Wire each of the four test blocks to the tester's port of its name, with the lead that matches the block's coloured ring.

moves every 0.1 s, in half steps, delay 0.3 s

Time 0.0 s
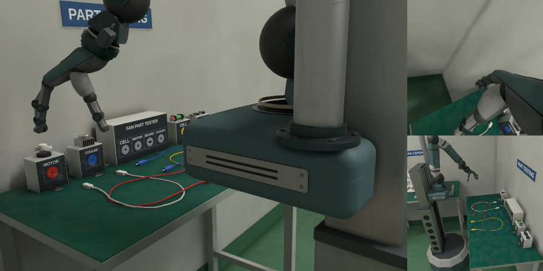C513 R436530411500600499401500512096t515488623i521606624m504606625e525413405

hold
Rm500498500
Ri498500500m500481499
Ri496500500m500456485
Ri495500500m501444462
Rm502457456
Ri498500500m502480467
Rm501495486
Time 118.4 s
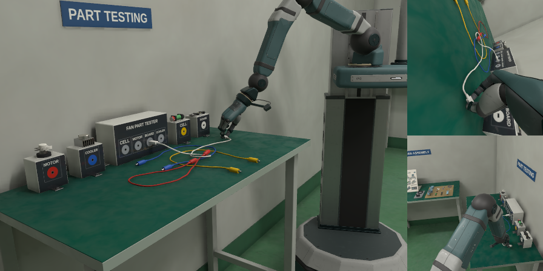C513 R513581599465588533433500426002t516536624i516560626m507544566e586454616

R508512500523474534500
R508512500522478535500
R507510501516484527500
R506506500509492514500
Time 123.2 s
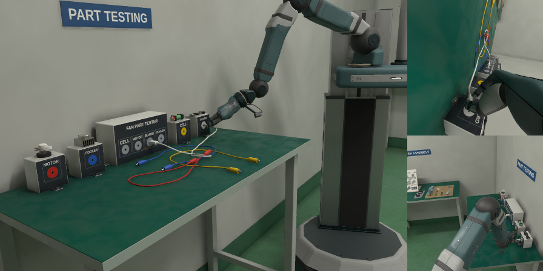C513 R499573606431559541449501414002t517535625i516559626m507545562e584458619

hold
R499500501
hold
R496500501
hold
R497500503t499514495i502487495
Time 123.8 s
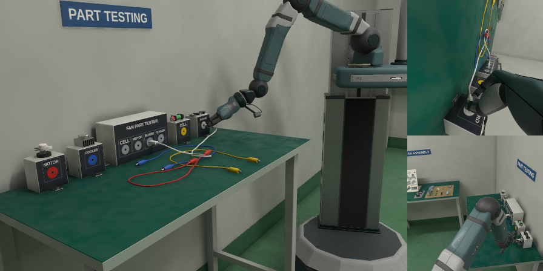C513 R499573607431559541449501414002t517535625i516559626m507545562e584458619

R497500503t500517494i503484494
R496500504500500500500t500519493i503481493
Rt501521492i504479492
R496500504t501523490i505477490
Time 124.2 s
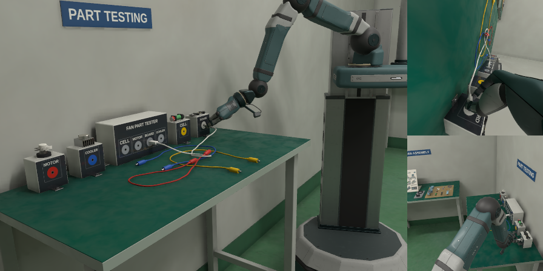C513 R498573607431559542449501414001t517536624i516559626m507545562e584458619

Rt501526489i505474488
Rt501525489
hold
hold
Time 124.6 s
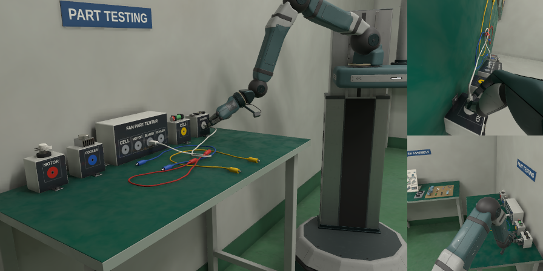C513 R498573607431559542449501414000t517537624i515559626m507545562e583458619

hold
R497498503
R499498504
R497498506500502500500
hold
R496500504
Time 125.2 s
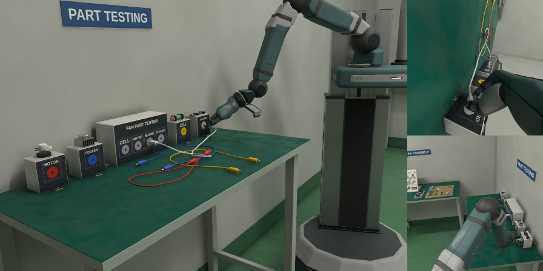C513 R498572607431559542449501414000t517537624i516559626m507545562e584458619

hold
Rt500524489
R496500504
hold
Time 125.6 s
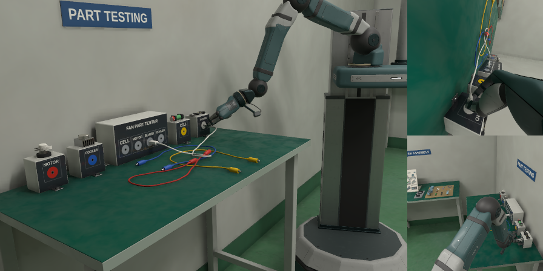C513 R498572607431559542449501414000t517537624i516559626m507545562e584458619

Rt501529487i506470485
R494500506t502534482i508465480
Rt502535482i508464480
Ri508464479
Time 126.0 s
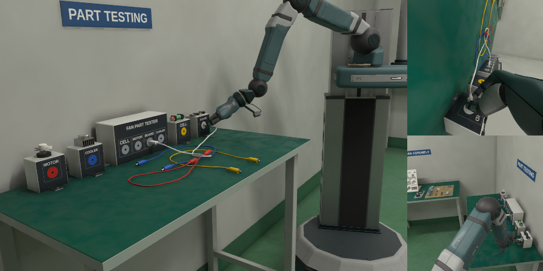C513 R498572607431559542449501414000t517537624i516559626m507545562e584458619

R493502507
hold
R492500506
R490500507
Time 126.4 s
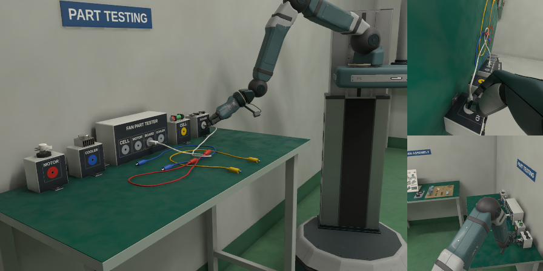C513 R498572607431559542449501414000t517537624i516559625m507545562e583458619

R490500510
hold
R490500507499502501500
hold
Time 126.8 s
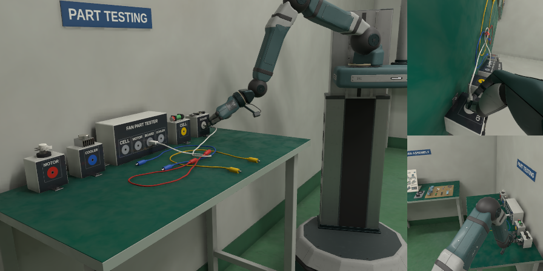C513 R498573608431559542449501414000t517537624i516558625m507545562e583458619

R489500509
hold
hold
R487500507501500496500t502539479i508461477
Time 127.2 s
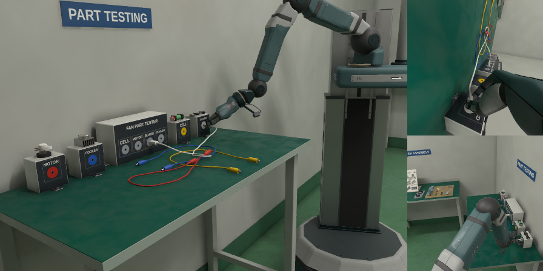C513 R498573608431559542448501414000t517537624i516558625m507545562e583458619

R486500506503500491500t503541476i509459474
R486498509
R487500510500502503500
R489502511499502510500t505541476
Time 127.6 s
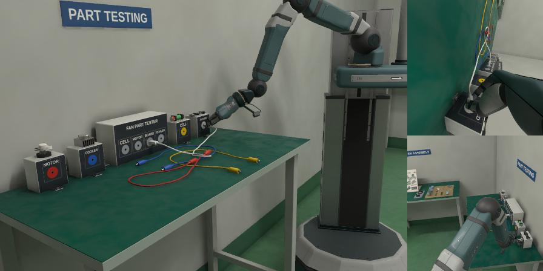C513 R498573608433561543448503414000t517537624i516558625m507545562e584458620

R489502511497502514500
R487502510497502511500
R490502507499502507500
R487502507501500499500
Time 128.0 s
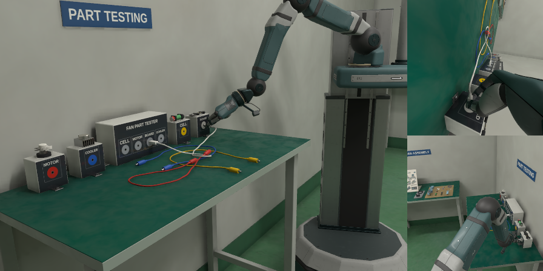C513 R497572608431559542448501415000t517538624i516559626m507545562e583459620

R487500507501500493500
R487500507500502494500
hold
hold
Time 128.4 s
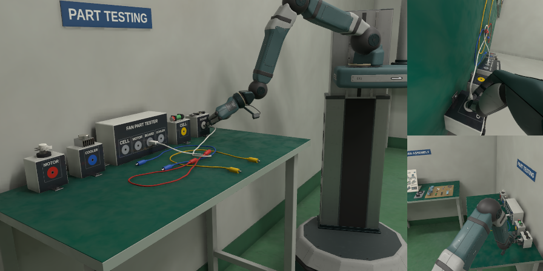C513 R497572609431559542448500415000t518538624i516559625m507545562e583459620

R485502507501500496500
R485502507503500491500
R486502509
R485504510500502503500
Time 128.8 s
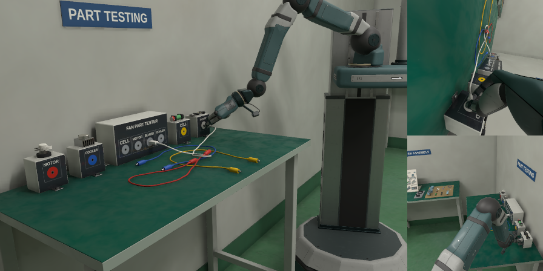C513 R497572609432560543448501415000t518538624i516559625m507545562e583458620

R486504511499502510500
R487504513499502513500
R486504511499502507500
R485504510499502499500
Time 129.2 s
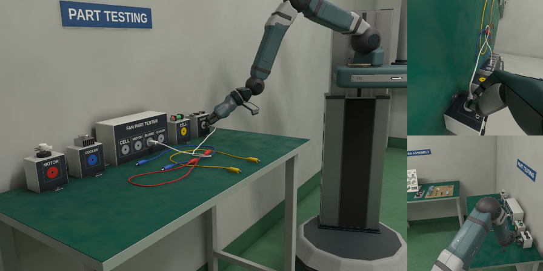C513 R497572609433561543448503415000t519538624i516559625m507545562e583458620

R483502509500502497500
hold
R485504510
hold
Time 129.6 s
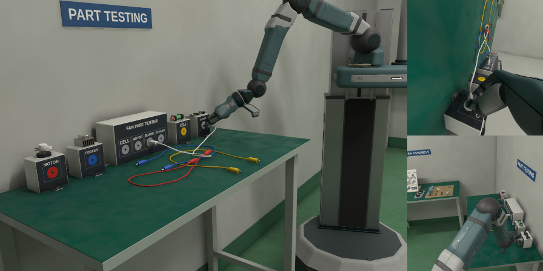C513 R497572609432559543447501415000t519538623i516559626m507545562e583458620

R485504510
hold
Rt501531484i506466482
R489502509t500511496i502488496
R493502507t500499500i500501500
R494502506t500497500i500503500
R496502501500500500500t499495500i499504500
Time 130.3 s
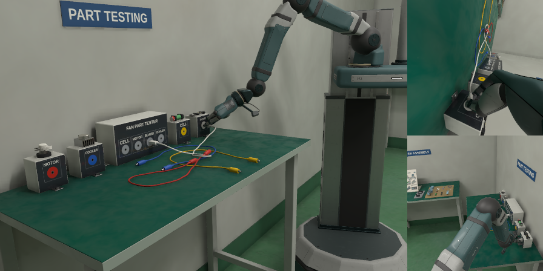C513 R497572609432560543447501415000t519538623i516560626m507545562e583458620

R501502499t497489500i499507499m500499505
R506500497m500499506
R510500493501498501500t497494501i499502500m500500506
R517502486501496501500m500500506
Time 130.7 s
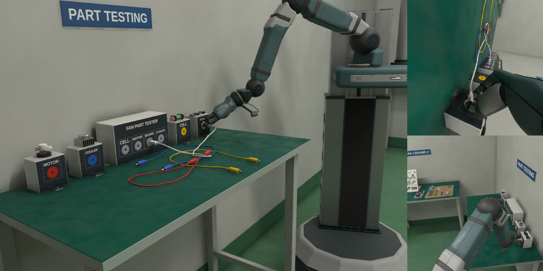C513 R496572609432560543447501415007t519533623i516565626m507545563e583458620

R521504484500496500500i500498500m500500503
R520502486
R511502491500498500500m499500502
Rt499500500
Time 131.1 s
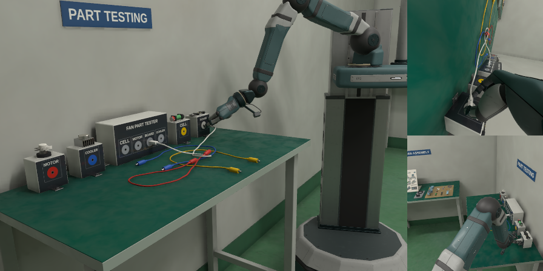C513 R500573606431559541449501414014t516526624i515567626m507544571e584458619

Rm500500502
Rm500500502
hold
hold
Rt500505500i500495500m500500501
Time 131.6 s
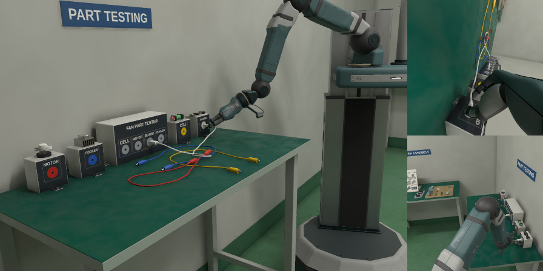C513 R501573606430559541450501413014t515527624i515567625m506544574e584458618

hold
Rt500505500i500495500
Rt500505500i500495500
Rt500504500i500495500
Rt500505500i501495500
Rt500505500i501495500
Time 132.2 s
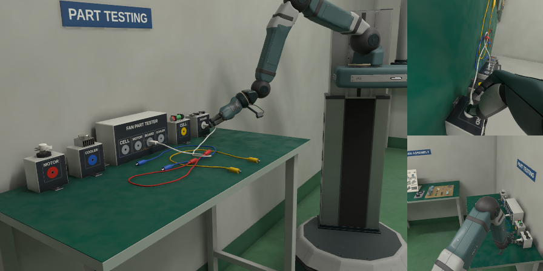C513 R501573606430559541450501413007t515531624i515562625m506544574e584458618

Rt500505500i501495500
Rt500503500i500499500
Rt501513496i502486495m500500499
Rt502525489i504474488m500500497
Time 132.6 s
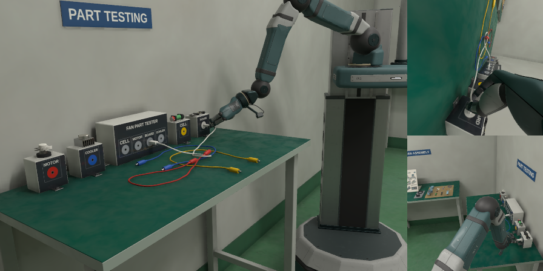C513 R501573606430559541450501413000t515536625i516557626m506544574e584458618

Rt504534483i507466482
Rt503530485i506470484m500500497
Rt502522490i504477489m500500497
Rt502521491i504478490m500500497
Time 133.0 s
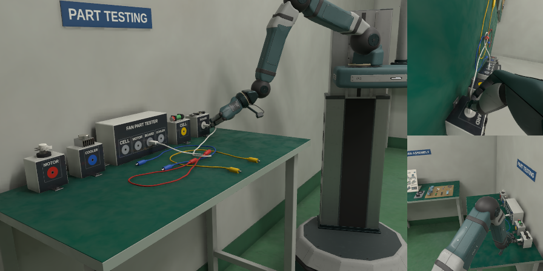C513 R501573606430559541450501413000t516540624i517555626m506544572e584458618

Rt502518493i504481492m500500497
Rt502521491i504477490m500500497
R496500501t503526488i506473486m500500497
R494500503t503529486i506470484m500500497
R492500506500502500500t504532484i507467482m500500497
R489500509
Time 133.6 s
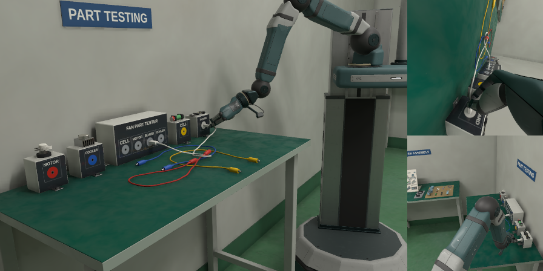C513 R501573606430559541450501413000t516540624i516555626m506544567e584458618

R486502509m500501498
R483502509500502500500i507467481
R482502510
R479502513
